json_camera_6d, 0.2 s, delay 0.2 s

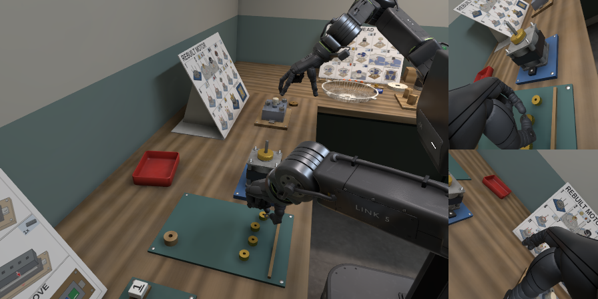R 224 -171 900, -2 86 51, -99 -7 8, 81, tips 13 -11 103, 20 88 105, 6 90 105, -8 34 56, -18 33 50. L 89 135 609, -2 86 51, 40 47 -79, 4, tips 15 -27 90, 15 -48 92, 6 -38 52, -9 -36 47, -18 -35 43. Base. Camera 482, 2 -86 -51
{"right": {"position": [0.224, -0.171, 0.900], "rotation": [-0.099, 0.508, -0.856, -0.995, -0.066, 0.076], "gripper": 0.081, "thumb": [0.013, -0.011, 0.103], "index": [0.020, 0.088, 0.105], "middle": [0.006, 0.090, 0.105], "ring": [-0.008, 0.034, 0.056], "little": [-0.018, 0.033, 0.050]}, "left": {"position": [0.089, 0.135, 0.609], "rotation": [0.917, -0.188, 0.352, 0.399, 0.470, -0.788], "gripper": 0.004, "thumb": [0.015, -0.027, 0.090], "index": [0.015, -0.048, 0.092], "middle": [0.006, -0.038, 0.052], "ring": [-0.009, -0.036, 0.047], "little": [-0.018, -0.035, 0.043]}, "base": [0.000, 0.000, 0.000]}

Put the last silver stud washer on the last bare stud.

{"right": {"position": [0.224, -0.171, 0.901], "rotation": [-0.099, 0.507, -0.856, -0.995, -0.067, 0.075], "gripper": 0.081, "thumb": [0.013, -0.011, 0.103], "index": [0.020, 0.089, 0.104], "middle": [0.006, 0.090, 0.105], "ring": [-0.008, 0.034, 0.056], "little": [-0.018, 0.033, 0.049]}, "left": {"position": [0.098, 0.099, 0.636], "rotation": [0.729, -0.338, 0.596, 0.685, 0.377, -0.623], "gripper": 0.000, "thumb": [0.015, -0.032, 0.088], "index": [0.016, -0.041, 0.088], "middle": [0.006, -0.038, 0.052], "ring": [-0.009, -0.036, 0.047], "little": [-0.018, -0.035, 0.042]}, "base": [0.000, 0.000, 0.000]}
